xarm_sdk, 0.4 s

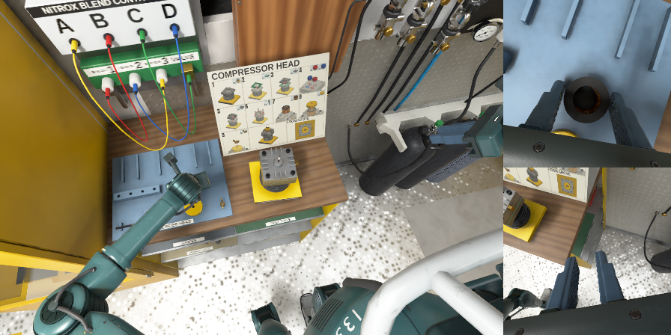R 388 -317 305, 50 27 -82, 47 -88 0, 20. L 534 271 37, 45 4 -89, 9 -100 0, 51. Base. Camera 190 168 807, 41 -11 -91, -26 -97 0
right.set_servo_cartesian([387.6, -316.7, 305.3, 179.8, -34.5, 28.4])
right.set_gripper_position(158)
left.set_servo_cartesian([534.0, 270.7, 36.9, 179.8, -27.0, 5.3])
left.set_gripper_position(398)
base.move(0.0, 0.0, 0.0)

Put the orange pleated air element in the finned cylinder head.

left.set_gripper_position(339)
base.move(-0.2, 0.0, 0.0)
